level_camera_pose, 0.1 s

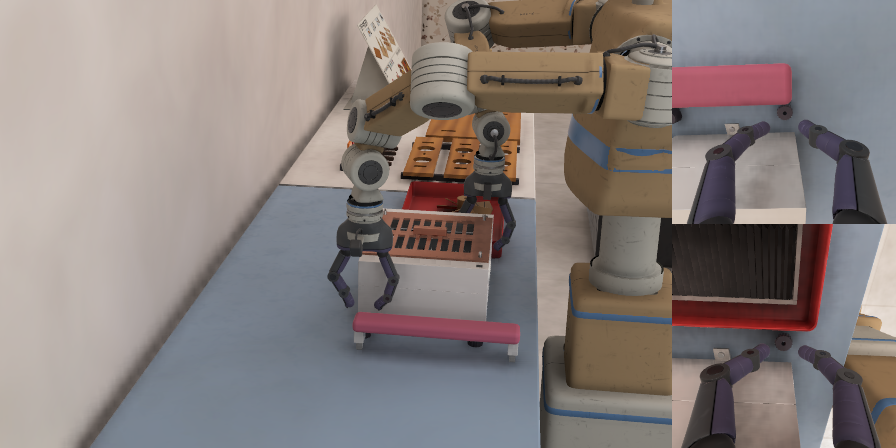R 296 751 1933, 0 100 0, 99 0 -16, 33, tips 0 -25 146, 0 25 147. L 49 730 1609, 1 100 0, -99 1 17, 33, tips 0 25 145, 0 -24 146. Base. Camera 1576, 0 35 94, 100 0 0
R574688733500600500599500484033t500500500i500500500 L512682652501600500401501517033t500500500i500500500 B500500500

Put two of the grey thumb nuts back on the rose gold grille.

R574687733500600500599500484032t500499500i500500499 L512687653500600500401500517033
